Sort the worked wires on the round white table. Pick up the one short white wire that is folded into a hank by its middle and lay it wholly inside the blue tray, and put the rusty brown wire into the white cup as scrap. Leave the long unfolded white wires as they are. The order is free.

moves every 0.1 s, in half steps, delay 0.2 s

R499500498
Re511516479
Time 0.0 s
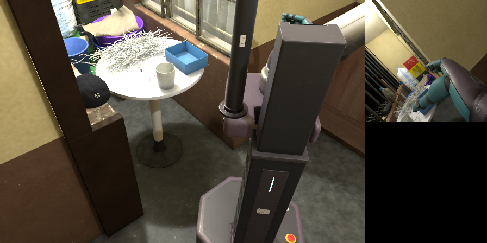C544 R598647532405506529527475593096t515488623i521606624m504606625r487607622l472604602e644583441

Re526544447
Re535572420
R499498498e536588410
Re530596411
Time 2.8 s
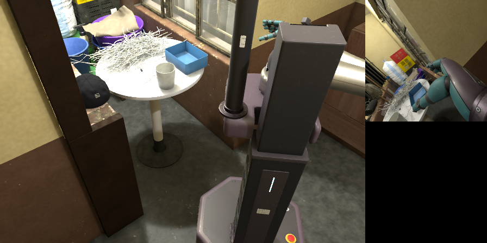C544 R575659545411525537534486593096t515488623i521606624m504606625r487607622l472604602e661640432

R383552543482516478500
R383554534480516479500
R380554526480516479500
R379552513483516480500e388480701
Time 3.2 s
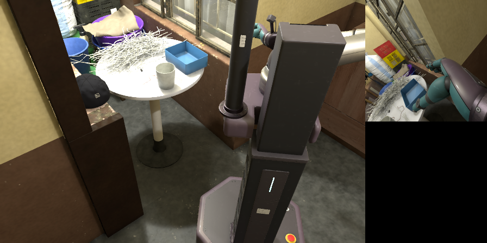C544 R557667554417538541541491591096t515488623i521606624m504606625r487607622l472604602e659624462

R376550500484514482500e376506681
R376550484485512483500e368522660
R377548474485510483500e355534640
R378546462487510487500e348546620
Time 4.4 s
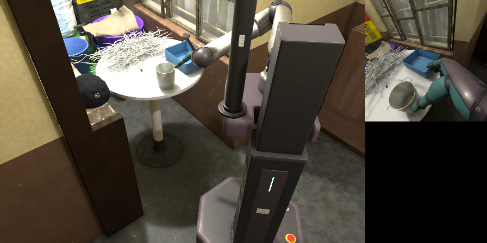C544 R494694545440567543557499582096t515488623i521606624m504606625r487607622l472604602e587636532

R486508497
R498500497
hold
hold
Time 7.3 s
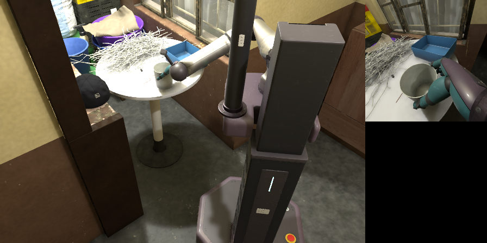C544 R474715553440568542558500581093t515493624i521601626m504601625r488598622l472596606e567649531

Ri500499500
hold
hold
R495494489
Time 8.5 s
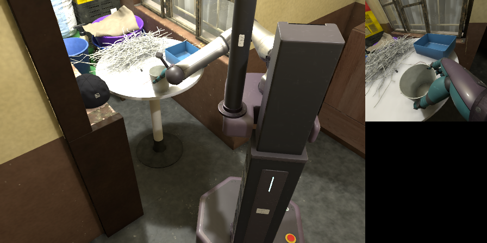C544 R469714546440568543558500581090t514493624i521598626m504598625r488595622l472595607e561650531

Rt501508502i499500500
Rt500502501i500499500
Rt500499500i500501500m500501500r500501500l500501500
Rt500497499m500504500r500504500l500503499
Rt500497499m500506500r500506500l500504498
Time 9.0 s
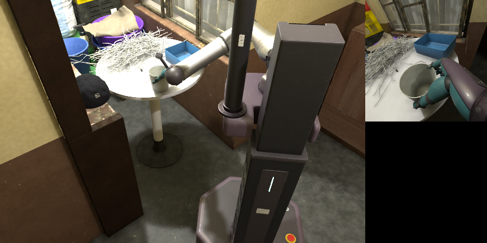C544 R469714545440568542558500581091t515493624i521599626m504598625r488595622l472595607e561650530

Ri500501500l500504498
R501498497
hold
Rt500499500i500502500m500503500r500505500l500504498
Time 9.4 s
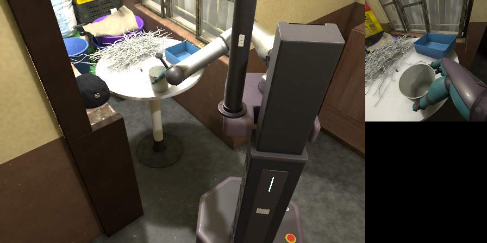C544 R469714545440568542558500581096t515489623i521600626m504603625r488600622l472599605e561650530

Ri500503499r500506500l500505497
Ri500503499m500502500
hold
R503496498
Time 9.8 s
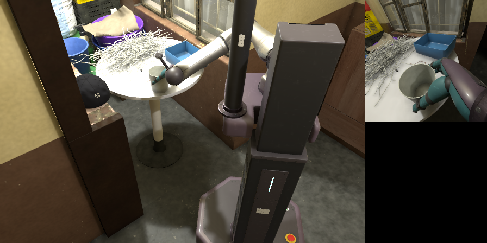C544 R469714545440568542558500581096t515487623i521601626m504606626r487606622l472603603e561650530

R511488491i500503499
R521476485
R529466478i500503499
R535460474
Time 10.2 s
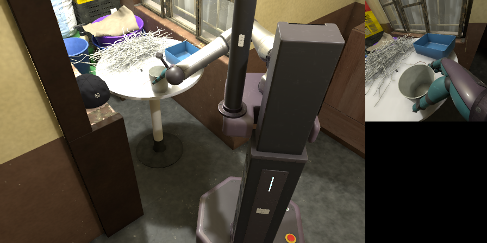C544 R470713545440568542558500582096t515487623i521603625m504606626r487607622l473602604e561650531

R541452471
R546448467e534480505
R542452470
R534462475
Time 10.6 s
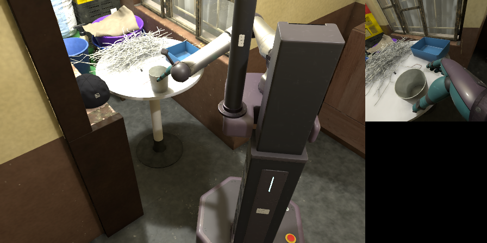C544 R476706540440568542558500582096t515487623i521605624m504606626r487607622l473602604e566646532

R521476485
hold
hold
hold
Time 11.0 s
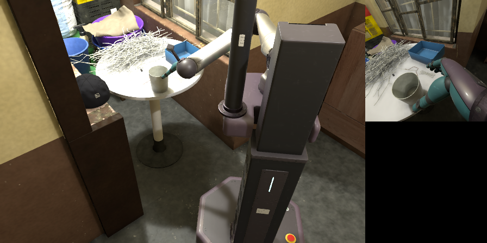C544 R482700536440568542558500582096t515487623i521606624m504606626r487607622l473602604e570643532

hold
Ri499500500m500493500r500499500
Ri497500500m500470495r500480501l500496502
Ri495500499m501447475r501448487l503465504
Rm502449459r502438457l506441485
Rm502470457r502459447l506447457
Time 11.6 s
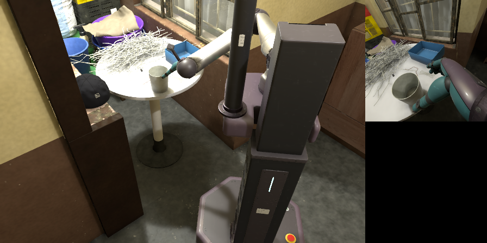C544 R482700536440568542558500581093t515487623i519605624m504585623r488593623l473598606e571643532

Ri499501500m501490474r501486464l501476455
Rl501496474
Rm500500497r501500498
R502498499499500498500t500506502i499489502r500501496l501500496
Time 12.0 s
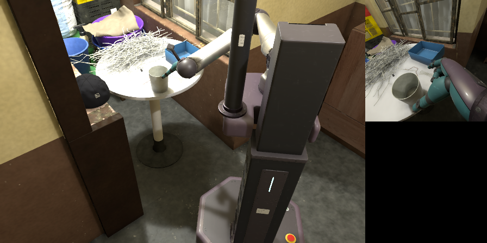C544 R482700536440568542558500581072t515487623i516606623m506543576r490540571l478538565e571643532

R504496507496498493500t500512502i499488502m500500499r500501496
R509494515492496486500t500511501i500487501
R515494524489496481500t500511499i500489492
R515494528486494478500t500508495i500489489
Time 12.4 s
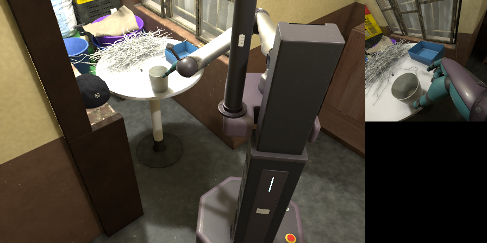C544 R482700537442570541557500582058t515496625i515595626m506543575r490540567l479539560e571642532

R513492529485494476500t500510489i501489483
R515492528485494476500t501512484i502490489
R516492530487494475500t501511487i502490494
R516492530485494476500t501513492i501491499
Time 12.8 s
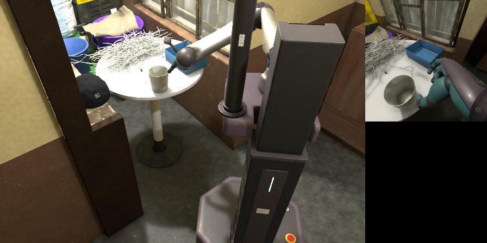C544 R485699542451581533554499584036t515509617i516578611m506543575r490540567l479539560e574637533

R516492530484494474500t501510497i501495500e509482499
R515492528484494474500t500504499i500497500
R514492531486494473500
R514494531487494475500t500499500
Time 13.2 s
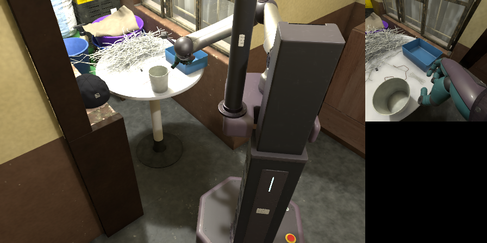C544 R488699547463590523551499586017t517524607i517569608m506543574r490540567l479539560e576632533

R513496529485494476500t501502500
R513496529485496476500t500500499i500497499m500500499r500500499
R513498529485496476500t500502500i500499500m500501500
R512502530487494475500t500502499i501498499m500500499
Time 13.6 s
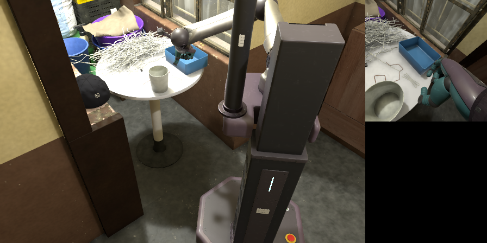C544 R491698553477596514548499588016t517524607i517568608m506543574r490540567l479539560e576628533

R510510531487494475500t500502500i500501500m500500501
R505518532487494475500
R499534529489496481500
R490548522493498488500e465530500
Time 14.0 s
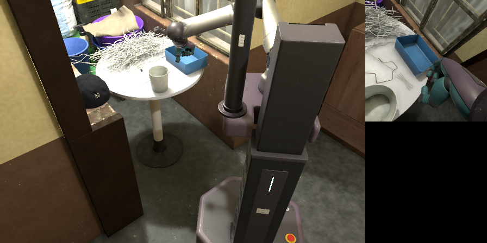C544 R493700558492600505545499590014t517526606i518567607m506543574r490540566l479539559e573626532

R484552517497498495500e472538501
R485548509
R491532505
R496516500
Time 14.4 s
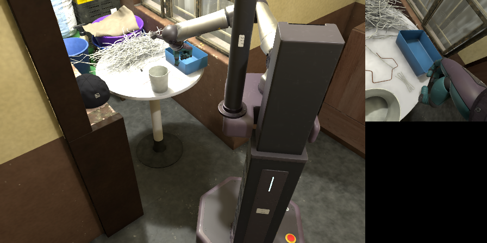C544 R491708563500600500543500590014t517526606i517568607m506543575r490540566l479539559e567630532

hold
hold
hold
R502524496
R502550496
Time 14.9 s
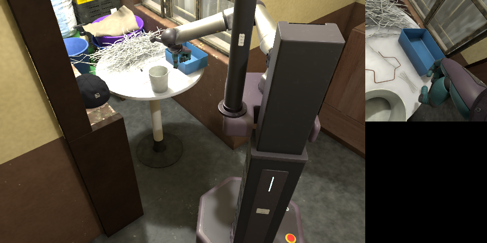C544 R490711563500600500543500590014t517526606i517568607m506543575r490540566l479539559e565633532

R502578496
R501588497
R501584497e485554495
R501570497
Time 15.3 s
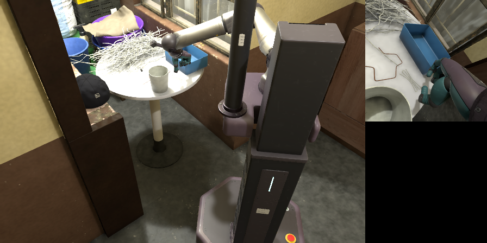C544 R490719563500600500543500590014t517526606i517568607m506543575r490540566l479539559e564637532

R502550499
R501532497
R501516497
hold
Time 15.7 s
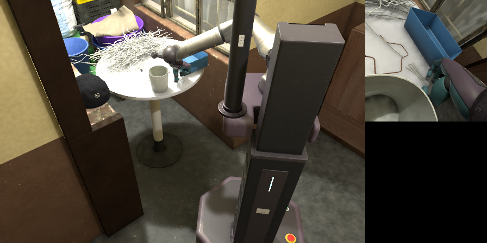C544 R490733563500600500543500590014t517526606i517568607m506543575r490540566l479539559e562645531

R502500499
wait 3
R502500499
hold
hold
Rt500504500i500496501
hold
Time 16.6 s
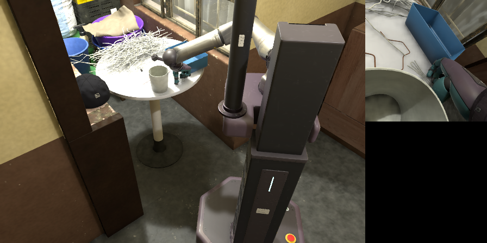C544 R490735563500600500543500590014t517526606i517567607m506543575r490540566l479539559e561646531

hold
Rt501503500i501496500
hold
Rt500498500i500499500
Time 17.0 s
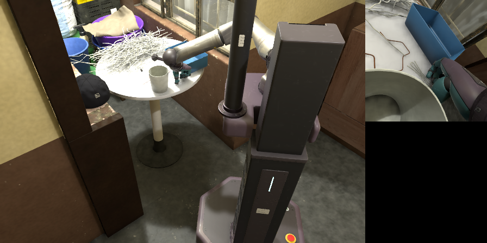C544 R490735563500600500543500590008t517530606i518564608m506543575r490540566l479539559e561646531

Rt500500499i500498499m500500498r500500499l500501499
Rm500500497r500500497l500500498
R506500487m500500497l501500497
R515498470t500501500i500498500m500500497r500500497l501500497
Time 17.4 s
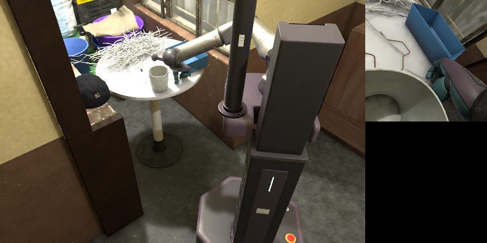C544 R490735563500600500543500590006t518531606i518561607m506543573r490540565l479539559e561646531

R522498456500508500500t500501500m500500497r500500497
R523498453500518500500t500501500m500500497l500501498
R522498459500530500500t500502500i500499500r500501498
R518498464500536500500m500501498
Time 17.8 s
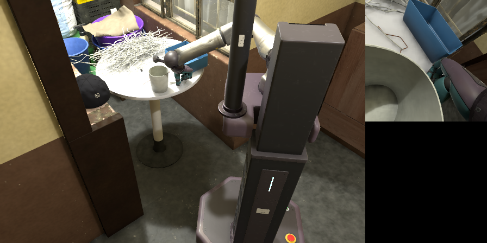C544 R493735558500600500545500589004t518532605i518559606m506543569r490540561l479539556e563646531

R515498467500540500500i500498500r500501499e482524494
R515498470499540498500t500501500e487524494
R514498473499536498500
R513498476500530500500m500500501r500500501
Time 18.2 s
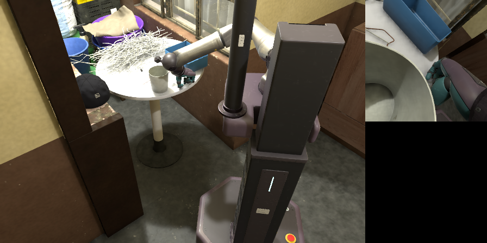C544 R496735552500600500564500577002t518534606i519558606m506544567r490541560l479540554e562648531

R512498477500522500500i500499501m500499502l500500501
R512498474i500500501m500499503r500500502l500500502
R511498479
R508498486m500500502r500500502l501499502
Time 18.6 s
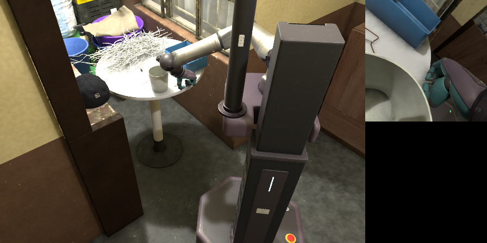C544 R498735547500600500576500565001t518534606i519557607m506544568r490541561l478540555e560651530

Ri500499500m500500502
Rt500499501i500503500m500500504r500499503l500499503
Rm500500502r500499503l500500502
Rm500500502r500500502
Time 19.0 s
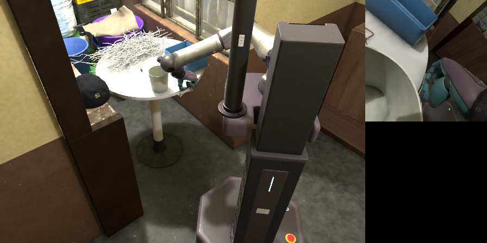C544 R499735545500600500577500564001t518534606i519557608m506543571r490541563l479539557e561651530

Rr500500501l500500501
hold
Rm500501501
hold
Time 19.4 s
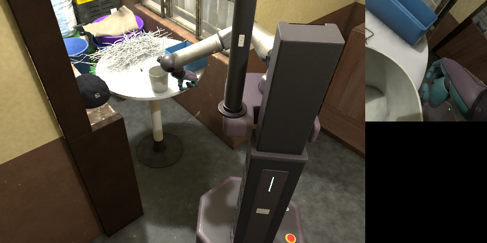C544 R499735545500600500577500564003t518533607i519560608m506543574r490540566l479539559e561651530

hold
hold
hold
hold
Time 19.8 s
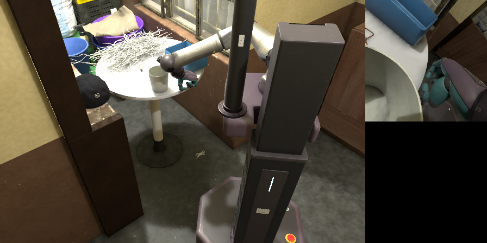C544 R499735545500600500577500564004t518533607i519560608m506544574r490540566l478539560e561651530

hold
hold
hold
hold
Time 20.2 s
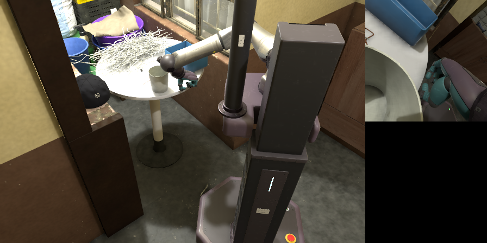C544 R499735545500600500577500564004t518533607i519560608m506544574r490540566l478539560e561651530

hold
hold
hold
hold
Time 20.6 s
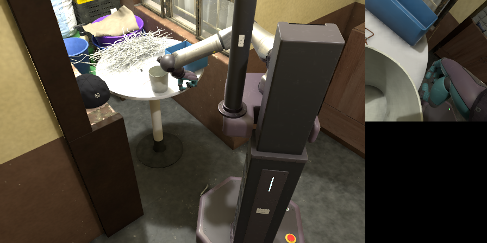C544 R499735545500600500577500564004t518533607i519560608m506544574r490540566l478539560e561651530

R519498477500506500500t499490501i498510500
R539496453500510500500e513478506
R561498428500518500500e515454510
R572498419500526500500t500498499e508438509
R570502422500536500500e510464505
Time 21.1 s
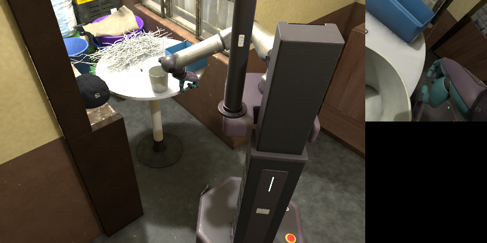C544 R501735542500600500579500562015t517526607i517568608m506544574r490540566l478539560e563650531

R558506434500540500500e508484502
R545510447499544498500e503494501
R537512454499546498500e503500501
R533514459499546498500e509518499
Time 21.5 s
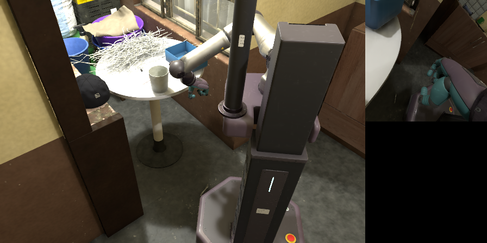C544 R513735528499600500589500546018t517524607i517570608m506544574r490540566l478539560e565643532

R531514462500544500500e519520500
R529514466500544500500e512510500
R527518467500544500500e507502500
R525520468500546500500e512508500
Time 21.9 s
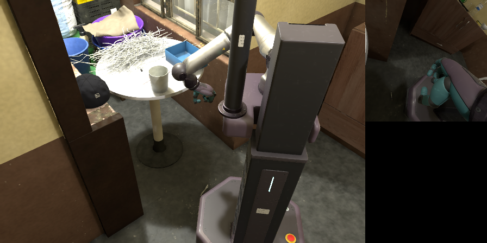C544 R519738521500600500598500519018t517524606i517570608m506544574r490540566l478539560e567645532

R523522472498546501500e522524498
R522526475498544501500
R517530478500544500500
R515534479500544500500
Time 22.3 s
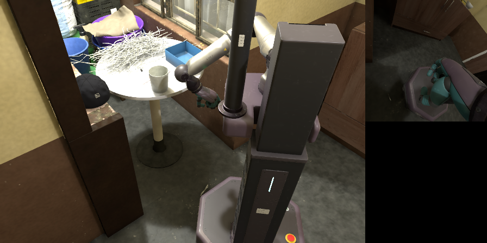C544 R524742515500600500599500487018t517524606i517570608m506544574r490540566l478539560e571648532

R513536483500544500500
R513536483500544500500
R512536486500544500500
R511532487500538500500
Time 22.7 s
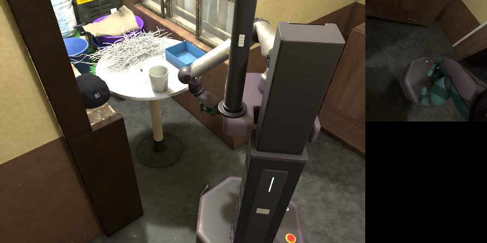C544 R526748512500600500593500464018t517524606i517570608m506544574r490540566l478539560e574653531

R508526490500530500500
R506514494
hold
R501500497501502502500
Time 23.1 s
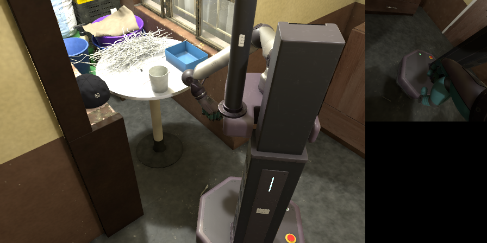C544 R528754510501600500582500443018t517524606i517570608m506544574r490540566l478539560e578658530

hold
hold
hold
R502502499
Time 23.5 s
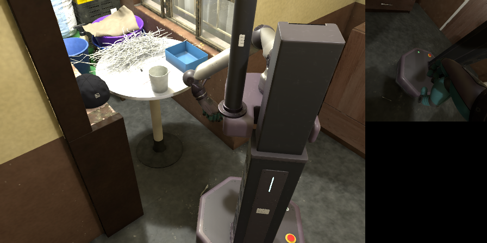C544 R528755509500600500580500440018t517524606i517570608m506544574r490540566l478539560e579659529

R502508499e502514499
R502516499e502522499
R502524499e502530499
R502530499e500534500
R502538499e500540500
